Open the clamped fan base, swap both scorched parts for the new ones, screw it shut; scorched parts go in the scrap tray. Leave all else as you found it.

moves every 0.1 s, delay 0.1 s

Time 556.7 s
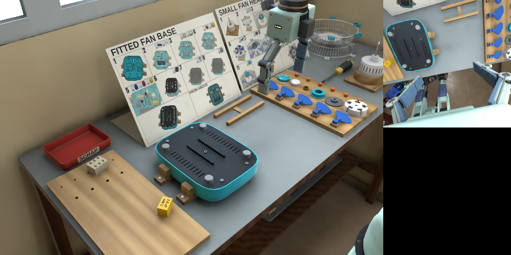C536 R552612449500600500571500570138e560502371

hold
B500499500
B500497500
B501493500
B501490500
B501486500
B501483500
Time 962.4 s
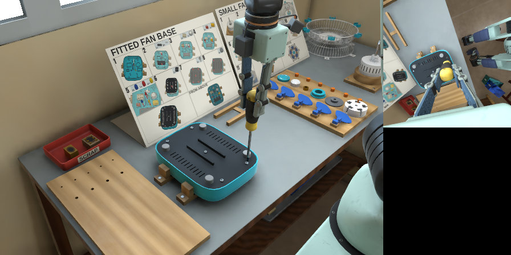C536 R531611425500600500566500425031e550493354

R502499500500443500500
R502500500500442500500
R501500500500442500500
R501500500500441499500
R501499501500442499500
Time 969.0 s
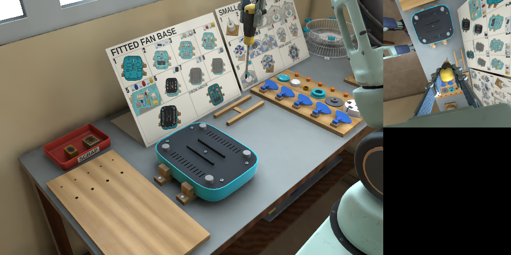C536 R535581478501600500433500574031e544508391

B499486500
B499484500
B499481500
B499479500
B499475500
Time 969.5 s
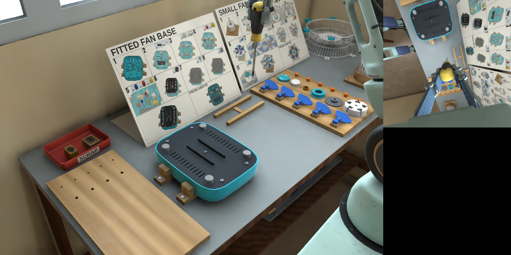C536 R541581483501600500433500574031e549508395

B498473500
B498471500
B498469500
B498467500
B498466500
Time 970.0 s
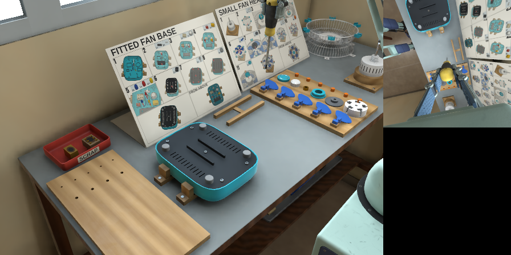C536 R552581493501600500433500574031e560508405

B498464500
B498462499
B497462499
B497461500
B498461500
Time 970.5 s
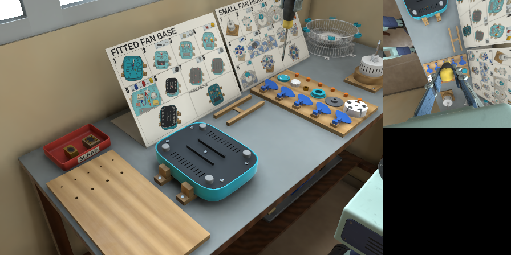C536 R567581506501600500433500574031e575508418

B498460500
B498460500
B497461500
R500500500 B497462500
B498462500
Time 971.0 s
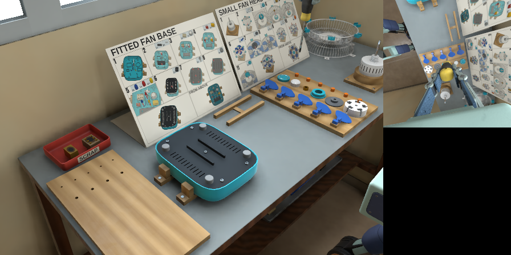C536 R585581522501600500433500574031e594508435

B498462500
B498463500
B498465500
B498467500
B498469500
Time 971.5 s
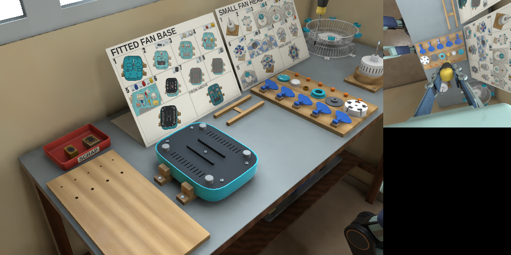C536 R598581534501600500433500574031e606508446

B498471500
B498473500
B498475500
B499478500
B499480499
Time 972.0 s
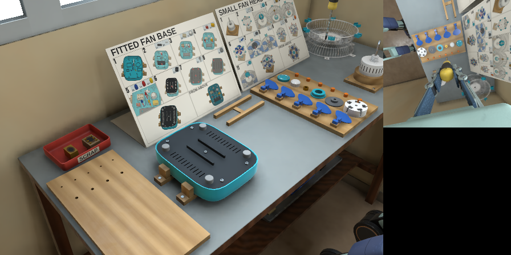C536 R610581544501600500433500574031e617508456

B499484499
B499487500
B499489501
B499492500
B500495500
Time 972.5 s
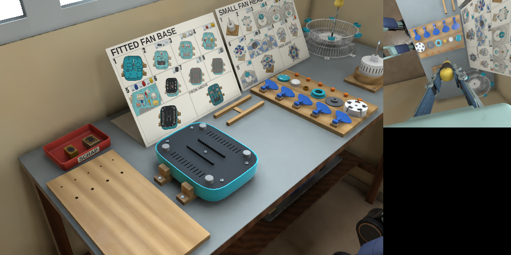C536 R616581550501600500433500574031e624508462

hold
hold
hold
hold
R501502501
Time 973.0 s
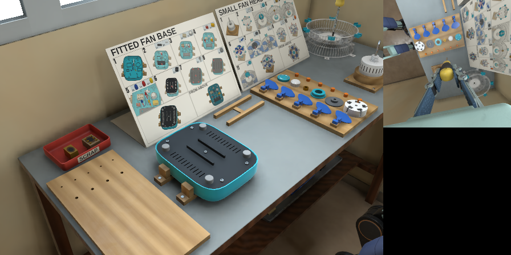C536 R617581550501600500433500574031e625508463

R503511503498500502500
R507523506495500505500
R511535510493500507500
R513542512492500509500
R513546513492500510500
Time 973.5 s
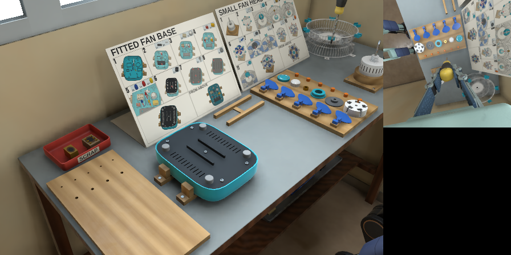C536 R620590553494600494433501574031e627513470

R514547514492500510500
R514546513492500509500
R514545513492501509500
R514545513493501509500
R515545513493500509500e521549531
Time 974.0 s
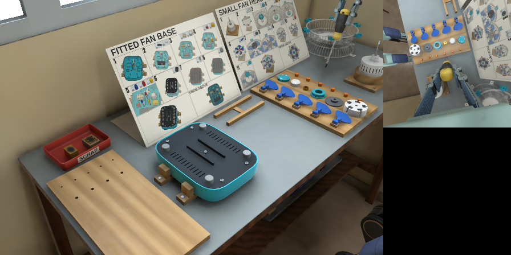C536 R627615560477595478433501574031e636531489

R516542514495500506500
R518539517
R521534520505500496500
R523533521509501491500
R521534520512501488500
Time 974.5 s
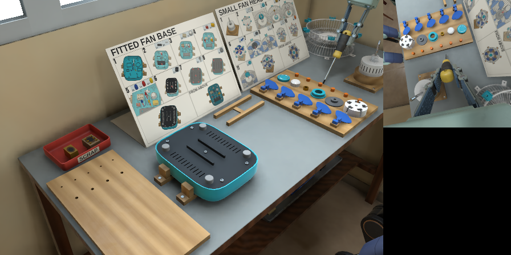C536 R638638569471592474433500574032e646555502

R518535518512500487500
R515534515512500487500
R511534511511500488500
R507528508509500490500
R504523505507500492500
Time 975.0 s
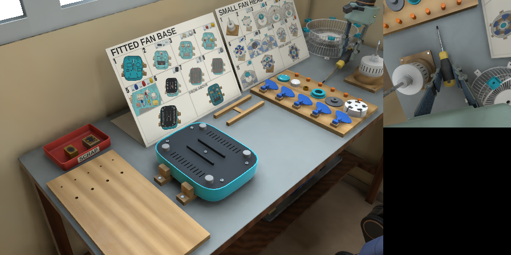C536 R646656577489599491433500575032e640555502

R503519503506499494500e483501498
R502517501505500495500
R501511501503500496500
hold
hold
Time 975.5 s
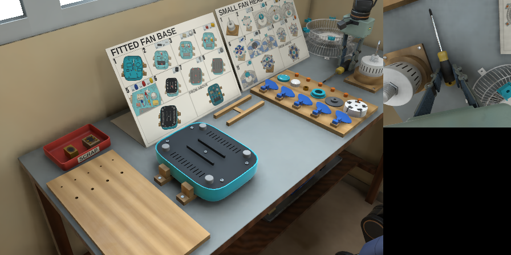C536 R648665578499600500433500574031e634556501

R501502500500500500512
hold
hold
hold
hold
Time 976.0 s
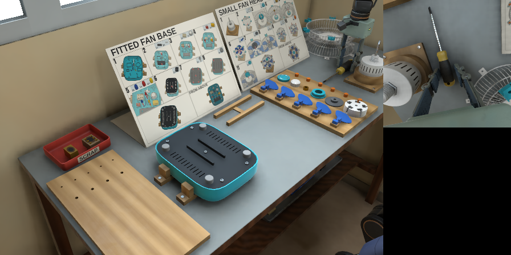C536 R648665578499600499433500574043e634556501

hold
R499489500
R499476500
R500462500
R500454500
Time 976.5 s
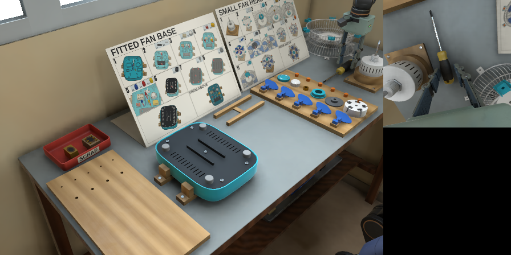C536 R648659578500600500433500574043e633551499

R500450500
R501452500
R501461500
R501474500500500499500
R500487500
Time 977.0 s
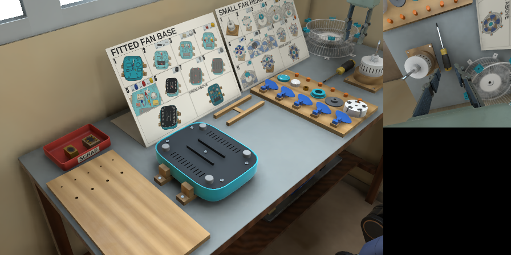C536 R648636578500600500433500574043e634541495

hold
hold
hold
hold
hold
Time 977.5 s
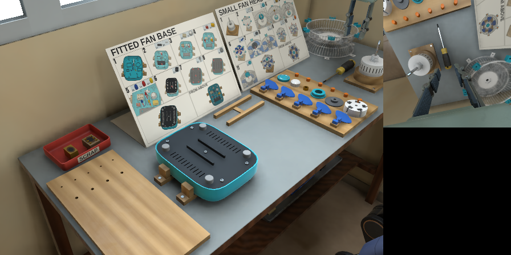C536 R648633578500600500433500574043e634539494

hold
hold
hold
hold
hold
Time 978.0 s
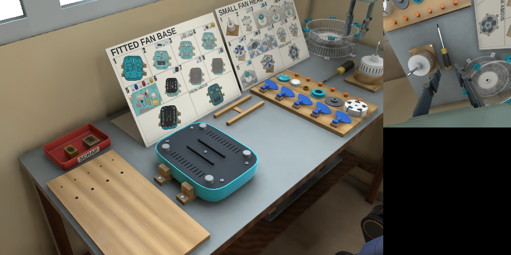C536 R648633578500600500433500574043e634539494

done
